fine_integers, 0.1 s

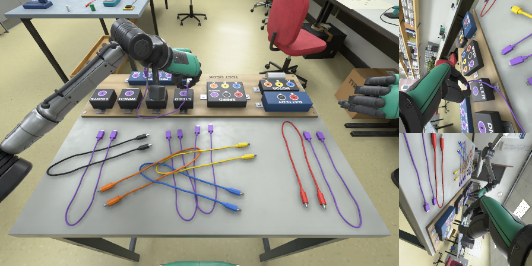R 476 -345 132, 80 21 -56, -26 97 0, 12, tips 15 27 124, 15 66 125, 7 43 74, -10 40 66, -21 39 60. L 611 40 79, 45 10 -89, -30 95 -5, 1, tips 14 -36 124, 16 -59 126, 6 -45 63, -10 -43 56, -22 -42 51. Base. Head 0 40. Camera 162 0 399, 64 0 -77, 0 -100 0
47559,-34501,13243,-2812,21489,1456,1242,1488,2707,12412,1548,6562,12505,658,4335,7396,-970,4041,6610,-2095,3864,5965,61052,4019,7937,-4210,26301,390,124,1406,-3566,12443,1558,-5893,12585,639,-4487,6274,-1000,-4303,5568,-2188,-4153,5060,0,0,0,5,6966

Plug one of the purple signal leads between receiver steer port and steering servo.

47582,-34481,13206,-2814,21496,1462,1245,1502,2703,12410,1538,6585,12505,571,4338,7383,-973,3987,6647,-2070,3857,5970,61588,3944,8770,-5922,28859,-395,0,1607,-5065,11944,1768,-4447,12081,635,-4495,6272,-1013,-4332,5556,-2150,-4154,5052,0,-6,2,31,6955
